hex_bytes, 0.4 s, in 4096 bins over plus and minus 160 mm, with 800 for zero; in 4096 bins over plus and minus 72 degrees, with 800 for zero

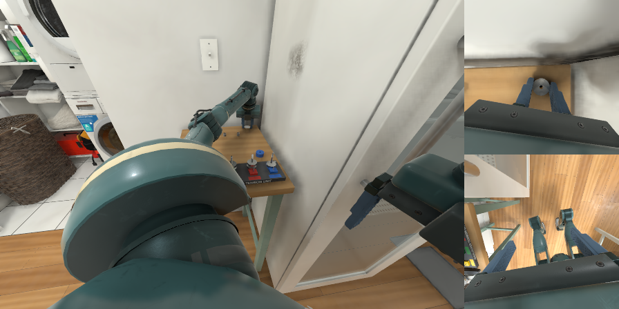R 205 211 72, 0 100 0, 43 0 -90, 110. L 81 361 755, 4 95 32, 99 0 -12, 32. Base. Head 65 36. Camera 378, 0 59 81, 100 0 0

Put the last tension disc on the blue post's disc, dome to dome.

8008008008008008000007FE818700800800800C6D800800800800800
